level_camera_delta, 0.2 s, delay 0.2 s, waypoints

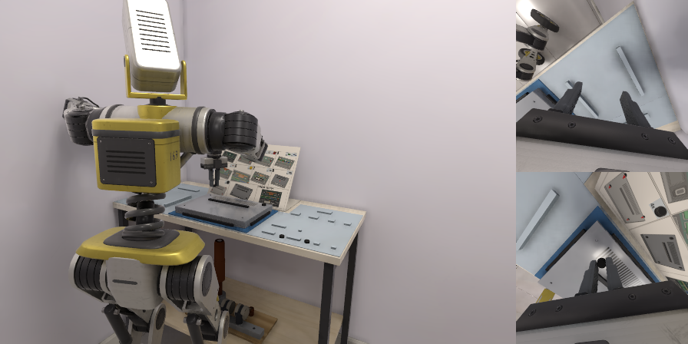R -188 333 1314, 0 100 -1, 85 1 53, 15. L -472 294 1328, 0 100 -1, -27 1 96, 70. Base. Camera 427, 1 20 98, 100 -3 0

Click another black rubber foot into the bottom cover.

R480521522501500500493 L500500500500500500500 B500500500
